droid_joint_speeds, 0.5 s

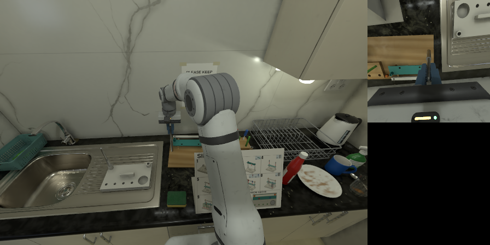R joints -17 28 90 0 61 19, 602 168 1126, 0 0 -100, 3 100 0, 9. Torso joints 589. Base. Camera 11 143 1634, 79 -6 -61, -8 -100 0

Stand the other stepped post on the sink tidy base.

[-0.42, 0.07, -0.08, 0.00, 0.01, 0.39, 1.00, 0.000, 0.000, 0.000, 0.000]
